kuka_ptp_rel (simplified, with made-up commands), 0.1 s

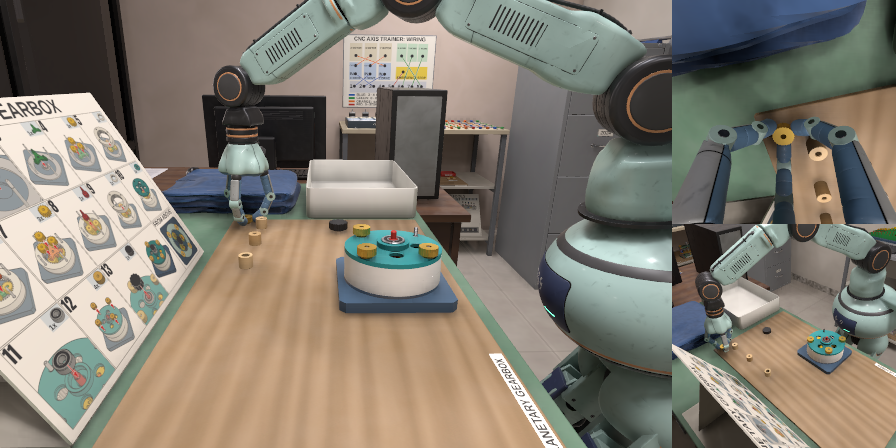R joints 7 51 64 1 57 -157, 621 -76 23, 0 0 -100, -86 51 0, 20, tips 0 -18 145, 15 9 145, -15 9 145. Torso joints 270. Base. Camera 286 726 288, 18 -93 -31, -98 -19 1

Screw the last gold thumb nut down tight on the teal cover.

PTP_REL {A1 -0.02, A2 -0.82, A3 0.33, A4 -0.01, A5 0.49, A6 0.03}
GRIP(4.6)
